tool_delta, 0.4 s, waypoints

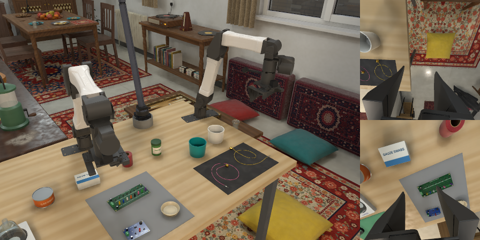R -251 614 780, 1 100 3, 89 -2 45, 75. L 357 565 1224, -2 100 -4, 88 4 47, 72. Camera 731, 0 49 87, 100 0 0

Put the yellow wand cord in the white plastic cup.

L491479508500500500485
